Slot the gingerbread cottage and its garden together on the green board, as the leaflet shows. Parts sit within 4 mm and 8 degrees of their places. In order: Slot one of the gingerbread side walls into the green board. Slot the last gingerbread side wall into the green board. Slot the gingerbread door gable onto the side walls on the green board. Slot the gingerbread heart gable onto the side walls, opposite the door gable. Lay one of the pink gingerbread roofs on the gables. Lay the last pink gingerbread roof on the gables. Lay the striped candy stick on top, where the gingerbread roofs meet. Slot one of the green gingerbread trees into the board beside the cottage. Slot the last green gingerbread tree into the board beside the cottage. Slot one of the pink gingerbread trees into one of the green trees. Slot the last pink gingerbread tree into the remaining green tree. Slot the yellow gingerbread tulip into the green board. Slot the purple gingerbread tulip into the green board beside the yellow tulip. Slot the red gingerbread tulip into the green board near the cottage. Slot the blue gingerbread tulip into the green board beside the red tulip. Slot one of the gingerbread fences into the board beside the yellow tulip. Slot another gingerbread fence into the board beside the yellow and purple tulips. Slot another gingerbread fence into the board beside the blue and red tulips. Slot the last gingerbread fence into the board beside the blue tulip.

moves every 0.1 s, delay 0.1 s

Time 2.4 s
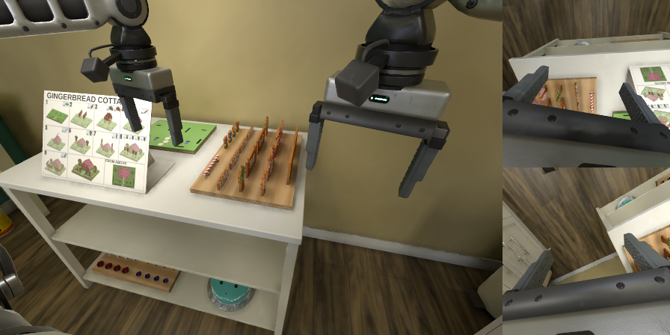C534 R536548311500600500414500551110e585503259 L452553353500600500414500550110e402504302 E530535

hold
E510501
E536505
E569509
E596512
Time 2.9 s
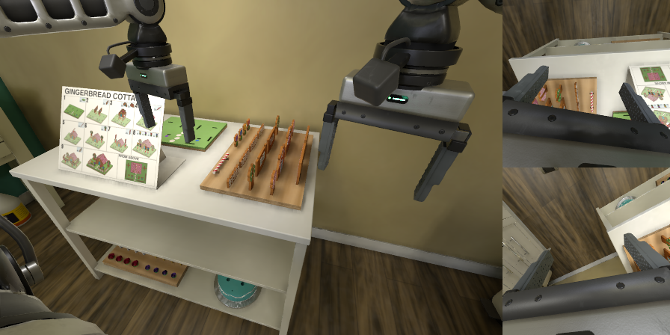C535 R546548306500600500421500561110e588503248 L468552359500600500421500561110e412503314 E537536

E606513
E596512
E567508
hold
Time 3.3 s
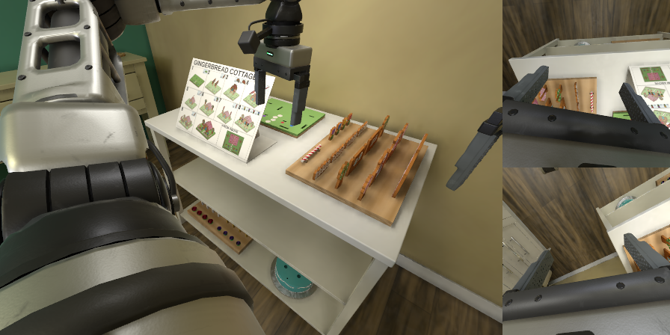C538 R574546281500600500452500588110e589502211 L524551361500600500452500588110e455502342 E561539

hold
hold
hold
hold
hold
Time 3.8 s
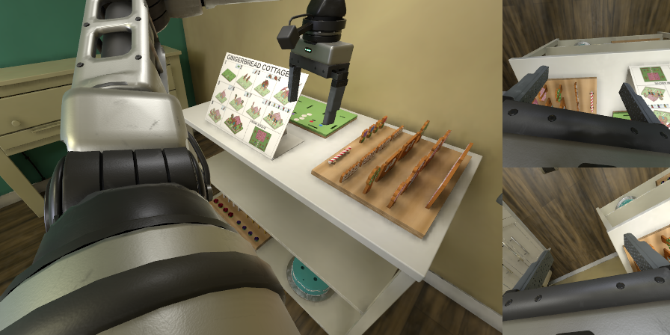C539 R576546277500600500457500590110e588502207 L531551359500600500457500590110e460502344 E564539

hold
R500497500e500497500 L500497500e500497500
R500489500e500489500 L500489500e500489500
R500482500e500482500 L500482500e500482500
R500479500e500479500 L500479500e500479500
R500483500e500482500 L500482500e500482500
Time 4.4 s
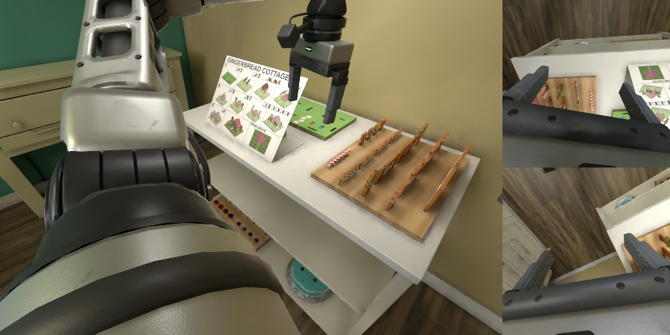C539 R577546277500600500457500590110e588500207 L531551359500600500457500590110e461501344 E564539

R500490500e500489500 L500490500e500489500
hold
hold
hold
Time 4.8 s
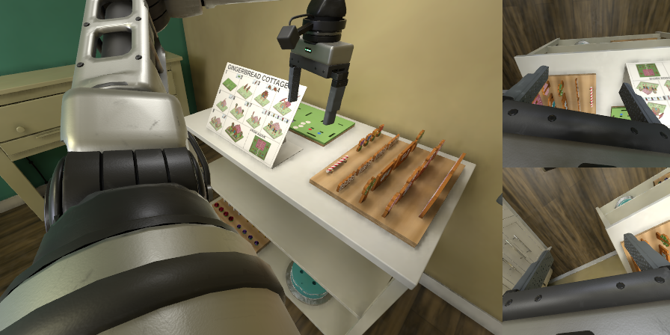C539 R576546277500600500457500590110e588502207 L531551359500600500457500590110e460502344 E564539

L500499500
hold
B500500499
B500500494
B500500487
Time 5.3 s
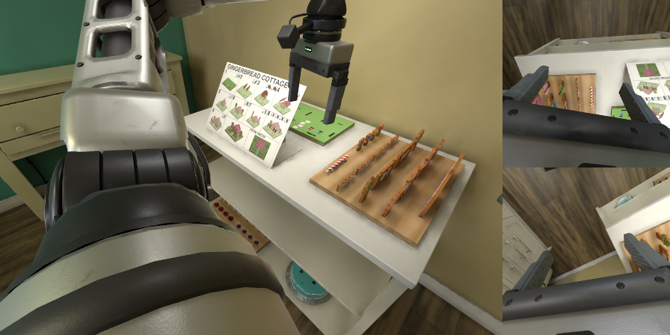C539 R577546277500600500457500590110e588501206 L531551359500600500457500590110e461502344 E564539

B500500480
B500500474
L501500500 B500500468
B500500462
